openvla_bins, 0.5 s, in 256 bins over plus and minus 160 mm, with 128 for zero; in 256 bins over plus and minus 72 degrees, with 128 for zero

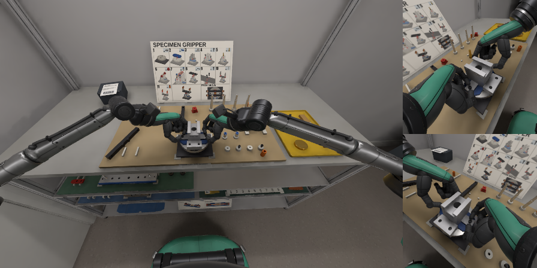R 16 12 508, -43 69 57, -30 -71 64, 6, tips 18 32 106, 18 61 108, 6 45 63, -10 43 56, -22 42 51. L -71 14 505, 38 77 52, -52 64 -57, 4, tips 18 -33 107, 18 -61 108, 6 -44 72, -10 -41 63, -21 -38 57. Base. Head -3 40. Camera 456, 1 -67 -74

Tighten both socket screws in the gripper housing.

127 126 128 128 109 107 0 128 132 128 129 122 127 128 127 137 128 126 136 128 126 135 128 128 128 128 128 128 13 128 128 127 128 128 128 128 128 129 128 129 130 128 128 129 128 128 128 128 128
